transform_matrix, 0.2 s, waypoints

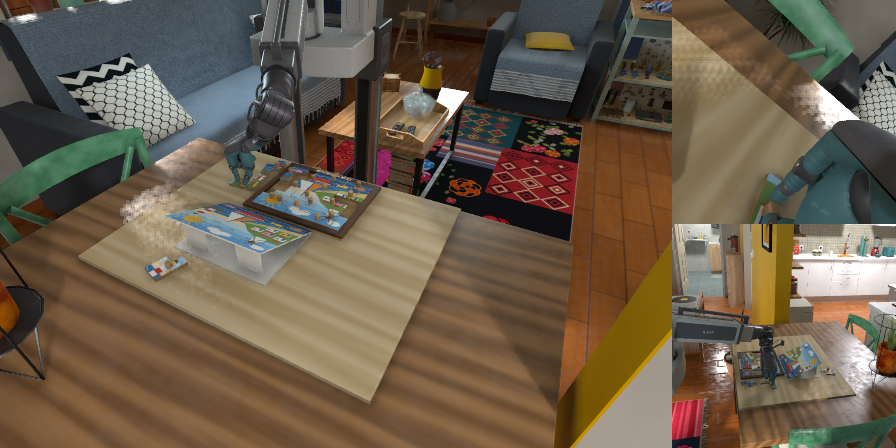R 532 67 38, 1 0 -100, -9 -100 0, 0, tips 16 39 122, 19 62 122, 6 36 87, -9 31 78, -19 32 70. Base. Camera 1255 635 596, -72 -30 -63, -39 92 0
matrix: 0.996 -0.088 0.008 0.532 -0.088 -0.996 0.000 0.067 0.008 -0.001 -1.000 0.038; gripper: 0.000; thumb: 0.016 0.039 0.122; index: 0.019 0.062 0.122; middle: 0.006 0.036 0.087; ring: -0.009 0.031 0.078; little: -0.019 0.032 0.070
base: 0.000 0.000 0.000

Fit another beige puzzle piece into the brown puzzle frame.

matrix: 0.996 -0.088 0.008 0.532 -0.088 -0.996 0.000 0.066 0.008 -0.001 -1.000 0.044; thumb: 0.015 0.046 0.120; index: 0.019 0.059 0.122; ring: -0.008 0.031 0.078; little: -0.018 0.032 0.071
